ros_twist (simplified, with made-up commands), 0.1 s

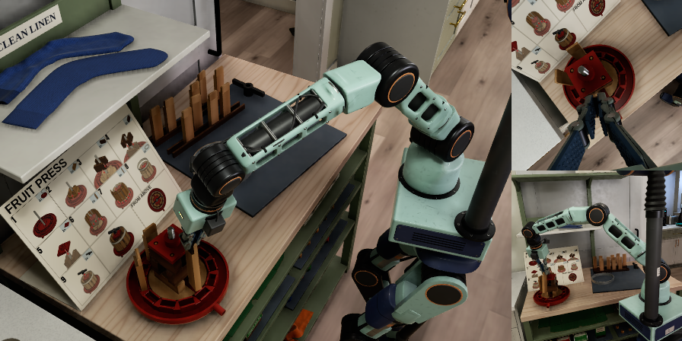R 493 416 220, 32 -18 -93, -64 -76 -8, 7. Base. Camera 155 1094 1108, 21 -70 -68, -96 -28 0

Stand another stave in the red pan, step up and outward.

twist: {linear: {x: 0.137, y: 0.129, z: -0.062}, angular: {x: -0.25, y: -0.11, z: 0.54}}
gripper: {position: 0.000}
cmd_vel: {linear: {x: 0.000, y: 0.000}, angular: {z: 0.00}}
